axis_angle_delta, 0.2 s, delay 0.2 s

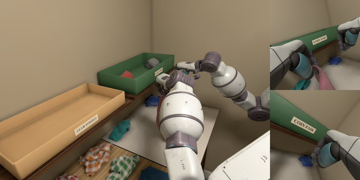R 628 -185 1113, 41 -13 -90, 86 -28 43, 0, tips 21 51 153, 30 66 155, 6 66 154. L 611 5 1112, 26 -44 -86, -87 28 -40, 0, tips 22 -49 152, 30 -68 154, 6 -67 153. Base. Camera 200 774 1518, 57 -71 -41, -79 -61 -5

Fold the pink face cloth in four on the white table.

right position: -1.0 0.0 -0.7; rotation: 0.93 0.03 0.37 4.3; thumb: 0.1 0.1 0.0; index: 0.0 -0.2 0.0; middle: 0.0 0.1 0.0
left position: 0.1 0.4 1.0; rotation: 0.91 -0.08 0.41 3.9; thumb: 0.1 -0.9 -0.3; index: -0.1 0.8 -0.3; middle: 0.0 0.0 -0.1
base: 0.0 0.0 0.0
